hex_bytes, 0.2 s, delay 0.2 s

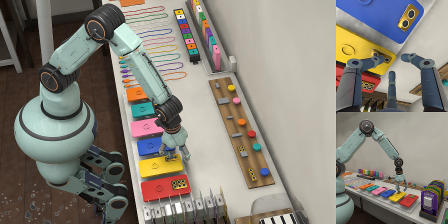R -40 1393 1131, 10 100 2, 97 -10 21, 45, tips 0 -27 144, 28 16 147, -27 16 147. Base. Camera 1458, -4 72 70, 100 6 0

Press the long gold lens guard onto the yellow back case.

800800800800800800A3F8007DB813800800800800800800800800800
